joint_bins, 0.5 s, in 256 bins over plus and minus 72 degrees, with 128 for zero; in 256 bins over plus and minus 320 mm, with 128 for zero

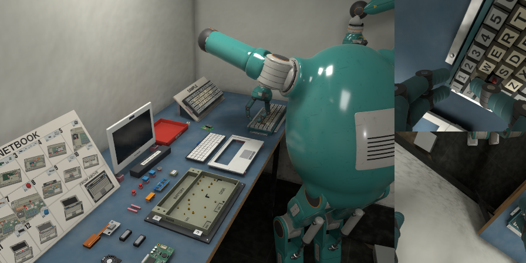R joints 18 141 22 134 -40 68 140, 290 -231 263, 0 0 -100, 0 100 0, 126, tips 0 -75 146, 12 74 147, -12 74 147. L joints 111 57 -102 131 -89 79 -14, 322 178 51, -9 27 -96, -32 -92 -23, 22, tips 0 20 145, 12 -19 146, -12 -19 147. Torso joints 439. Base. Camera -949 759 710, 86 -21 -46, -25 -97 -2

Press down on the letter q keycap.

128 128 128 128 128 128 128 255 128 128 128 128 128 128 128 128 128 126 125 124 126 124 125 130 58 128 131 129 128 128 128 128 128 128 128 128 128 128
